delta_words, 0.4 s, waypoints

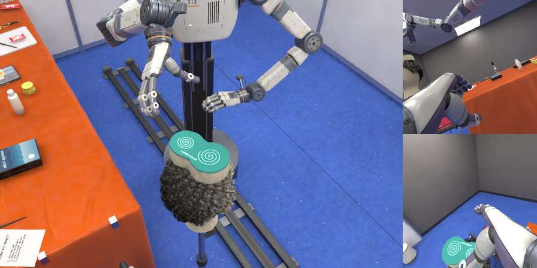R -60 641 695, 55 70 -46, -60 -5 -80, 96, tips 15 -31 112, 21 123 113, 4 124 114, -13 125 110, -29 120 89. L 24 1237 1280, -76 63 -16, 54 75 39, 63, tips 15 -8 124, 21 -85 125, 4 -86 126, -13 -86 122, -27 -87 110. Base. Camera 2113, -1 74 67, 100 1 0

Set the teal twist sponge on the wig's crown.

done
